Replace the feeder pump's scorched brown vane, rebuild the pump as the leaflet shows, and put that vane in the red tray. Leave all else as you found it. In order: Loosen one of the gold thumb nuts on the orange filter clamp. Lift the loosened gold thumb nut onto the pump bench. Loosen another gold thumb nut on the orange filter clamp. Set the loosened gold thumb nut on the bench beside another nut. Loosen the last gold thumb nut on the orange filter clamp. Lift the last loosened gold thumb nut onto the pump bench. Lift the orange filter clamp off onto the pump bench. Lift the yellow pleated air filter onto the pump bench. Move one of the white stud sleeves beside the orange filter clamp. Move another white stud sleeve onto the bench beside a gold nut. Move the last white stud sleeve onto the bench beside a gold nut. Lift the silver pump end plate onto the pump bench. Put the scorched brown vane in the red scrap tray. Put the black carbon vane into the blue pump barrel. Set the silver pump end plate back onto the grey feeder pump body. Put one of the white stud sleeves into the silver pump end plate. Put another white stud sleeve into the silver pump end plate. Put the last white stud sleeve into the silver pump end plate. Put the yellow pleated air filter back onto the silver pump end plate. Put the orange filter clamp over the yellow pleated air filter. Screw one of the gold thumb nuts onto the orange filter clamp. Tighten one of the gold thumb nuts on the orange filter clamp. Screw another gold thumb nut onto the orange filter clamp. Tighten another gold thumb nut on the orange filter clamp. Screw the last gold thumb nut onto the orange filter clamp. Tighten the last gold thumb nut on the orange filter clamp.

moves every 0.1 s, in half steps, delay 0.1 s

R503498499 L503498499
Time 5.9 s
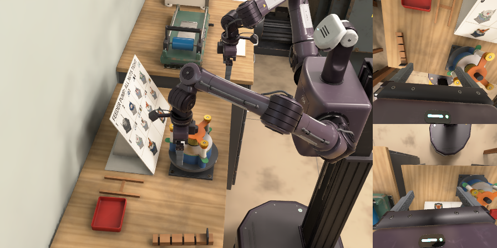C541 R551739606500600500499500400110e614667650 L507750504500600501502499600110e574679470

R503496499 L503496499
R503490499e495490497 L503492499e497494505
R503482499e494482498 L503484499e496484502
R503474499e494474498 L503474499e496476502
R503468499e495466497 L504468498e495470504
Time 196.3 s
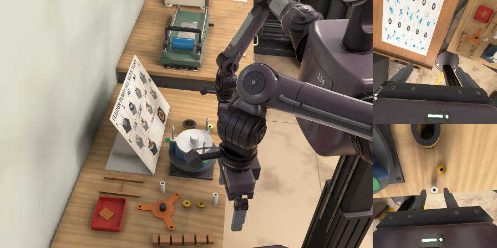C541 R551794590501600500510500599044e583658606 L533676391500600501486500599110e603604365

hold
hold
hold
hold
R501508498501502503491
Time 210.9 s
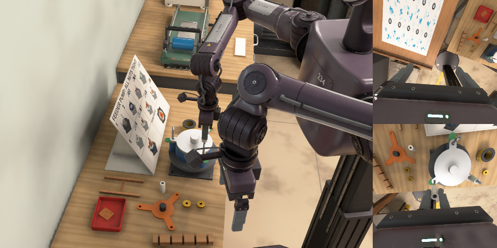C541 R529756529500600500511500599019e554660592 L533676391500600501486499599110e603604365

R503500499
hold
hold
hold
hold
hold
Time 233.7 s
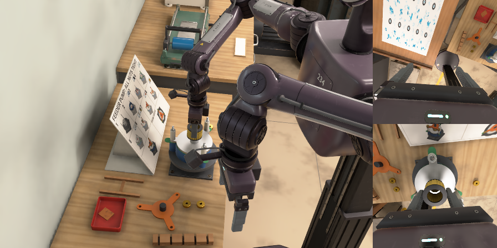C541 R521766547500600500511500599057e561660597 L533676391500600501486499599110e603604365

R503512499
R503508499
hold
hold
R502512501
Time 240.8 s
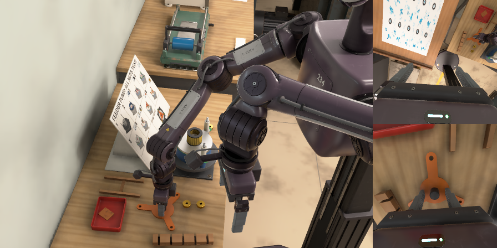C541 R494806488500600500511500599052e534690531 L533676391500600501486499599110e604604365

R502498504500500500496
hold
hold
R502498501499500502460
R502498501499500502460
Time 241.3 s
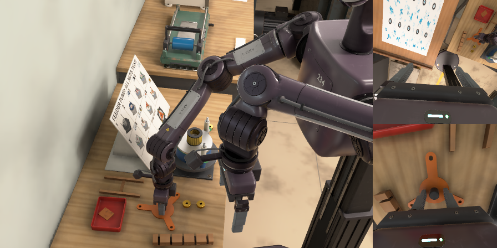C541 R494806488500600500511500599044e534690531 L533676391500600501486499599110e604604365

R503498502500500500470
hold
R503488502
R502468504
R503440509
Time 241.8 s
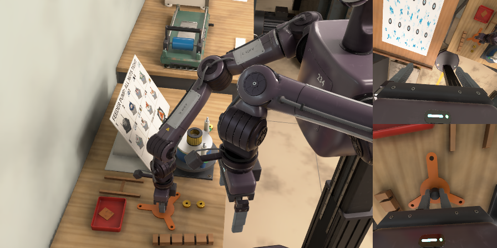C541 R494805488500600500511500599022e534689531 L533676391500600501486499599110e604604365

R509416518e477452552
R516404530e482442567
R522404543
R527408554
R530416563
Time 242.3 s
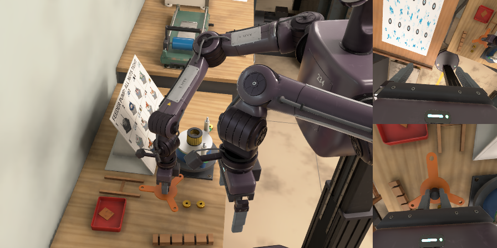C541 R496783494499600500511500599022e530676549 L533676391500600501486499599110e604604365

R533422573
R537430578
R538438583
R541446587
R542452588
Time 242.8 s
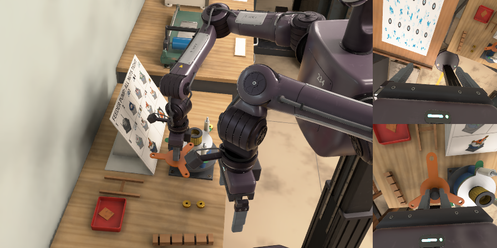C541 R505763514499600500511500599022e537665574 L533676391500600501486499599110e604604365

R543458591
R543470594
R545482592
R539496579
R527516554
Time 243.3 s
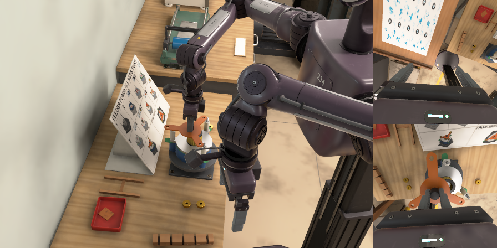C541 R517753539499600500511500599022e558658595 L533676391500600501486499599110e603604365

R516526530
R507526512
R502520501
hold
hold
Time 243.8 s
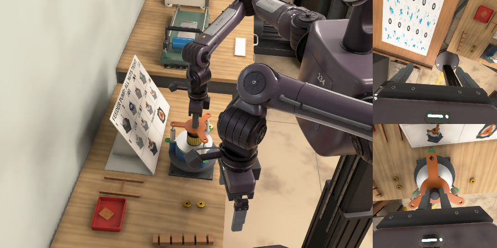C541 R521759547500600500511500599022e564659599 L533676391500600501486499599110e603604365

hold
R503498499
hold
hold
hold
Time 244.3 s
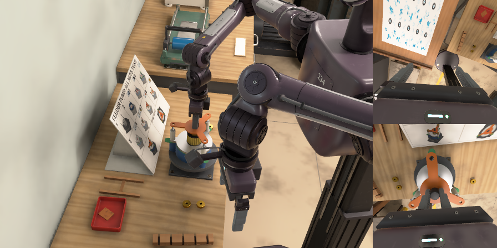C541 R521759547500600500511500599022e564659599 L533676391500600501486499599110e603604365

hold
R502498497
hold
hold
hold
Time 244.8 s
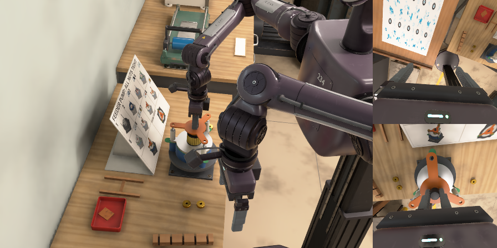C541 R520760547500600500511500599022e563659599 L533676391500600501486499599110e603604365

hold
R502500501
R502506501e490498493
R503514499e489496495
R501516498500500500500e488506492
R503518499e490508493
R503516499
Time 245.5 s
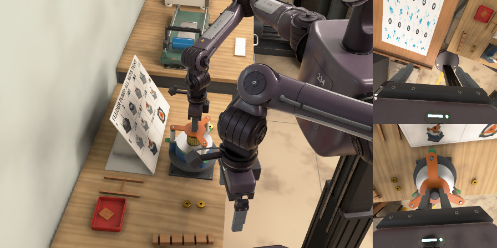C541 R520763547500600500511500599022e562659598 L533676391500600501486499599110e603604365

R503512499
R502506501
hold
hold
hold
R503500499500500500521
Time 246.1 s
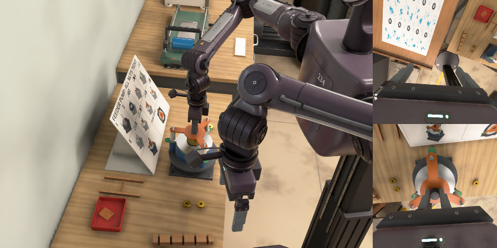C541 R520766547500600500511500599022e561660597 L533676391500600501486499599110e603604365

hold
hold
hold
hold
hold
R503496499
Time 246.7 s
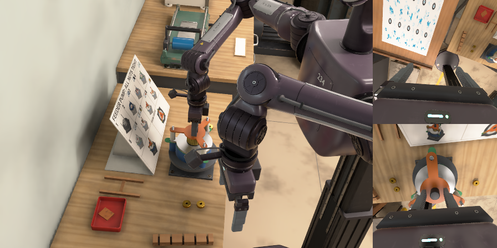C541 R520766547500600500511500599043e561660597 L533676391500600501486499599110e603604365

R503480499
R502462501
R506454509
R510452521
R520462549
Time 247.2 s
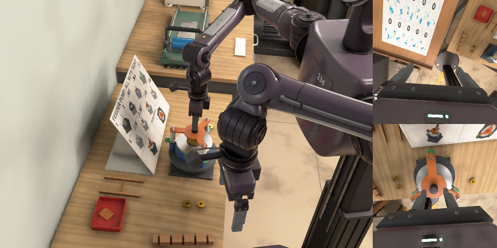C541 R521758548500600500511500599043e564658599 L533676391500600501486499599110e603604365

R530476575
R535496588
R535514593
R536530591
R533540587
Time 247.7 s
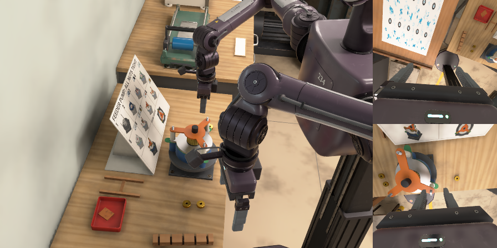C541 R529756570500600500511500599043e583654606 L533676391500600501486499599110e603604365

R530552578
R527562571
R526572563
R522580553
R518588541
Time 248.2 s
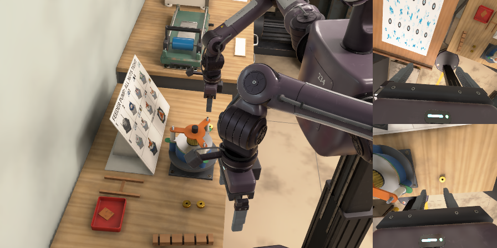C541 R536774591501600500511500599043e590654607 L533676391500600501486499599110e603604365

R513592530
R509588518
R506580509
R505558503
R504534501
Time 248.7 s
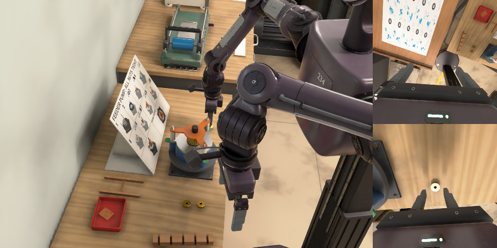C541 R539798597501600499511500599043e577662604 L533676391500600501486500599110e603604365

R501514498
hold
hold
hold
hold
R503512499
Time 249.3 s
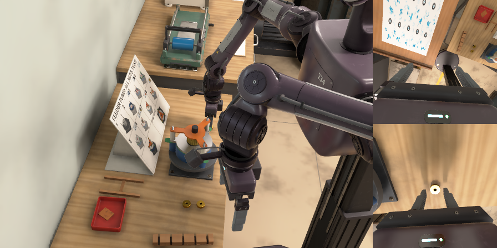C541 R539801597500600500511500599043e574665603 L533676391500600501486500599110e603604365

R503524499
R504526498
R503520499
R503510499
hold
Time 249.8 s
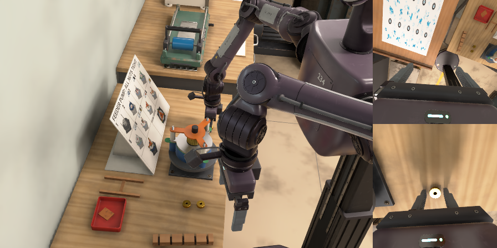C541 R539807597500600500511500599043e571668601 L533676391500600501486500599110e603604365

hold
R503498499500500500460
R501498498500500500460
R501498498500500500460
hold
R503498499502500501461
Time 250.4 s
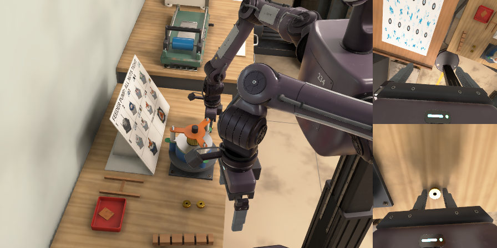C541 R539807597500600500511500599032e571669600 L533676391500600501486500599110e603604365

hold
R503494499
R501480498
R501462496
R501438488500492500500
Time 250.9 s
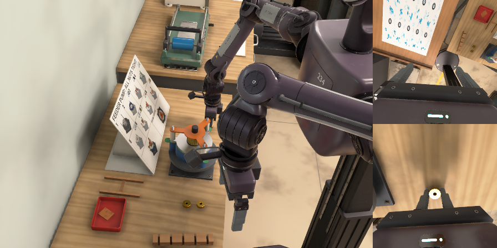C541 R539804597500600500511500599029e572668601 L533676391500600500486500599110e603604365

R498416482500480500500
R498408470498464499500
R495408461498450499500
R494412455500436500500
R494416448500424500500
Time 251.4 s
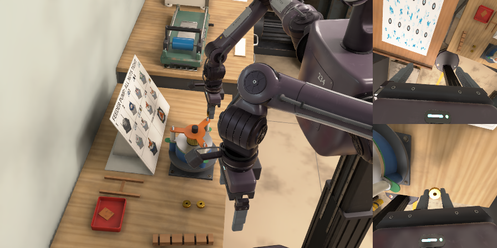C541 R538781590500600500479500598029e584656606 L533676391500600500486500599110e603604365

R493420442501414498500
R489424440501408498500
R490432438498408499500
R490440438498410499500
R493454442500416500500
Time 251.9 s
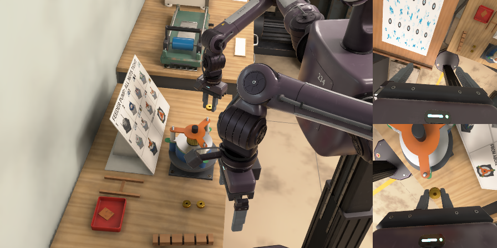C541 R535761574500600500413500549028e589653607 L533676391500600501486500599110e603604365

R493472450500428500500
R495496461500452500500
R498516474500474500500
R501524488
R502522497500498500500
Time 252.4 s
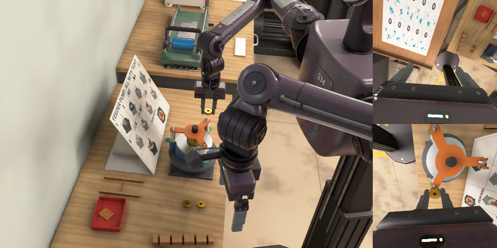C541 R533759563500600500400500502028e583655606 L533676391500600501486499599110e603604365

R504512501
hold
R503498499
hold
hold
hold
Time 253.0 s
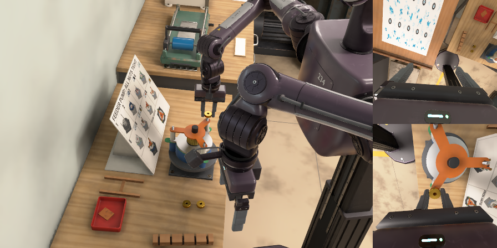C541 R533761564500600500400500502028e582656606 L533676391500600501486499599110e603604365

R500500500
R501504498
R501506498
R503506499
R503504499
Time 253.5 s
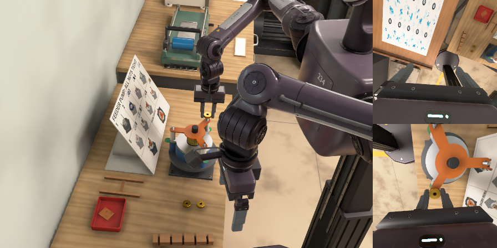C541 R533762563500600500400500502028e581656606 L533676391500600501486499599110e603604365

R503504499
hold
hold
hold
R503502499
R503508499
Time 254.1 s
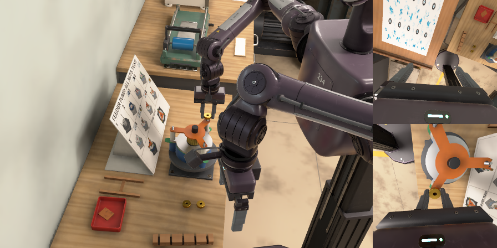C541 R533763563500600500400500502028e581656606 L533676391500600501486499599110e603604365

R501510498
R500506500500508500500
R500502500500546500500
R500502500500586500500
R500502500500604500500
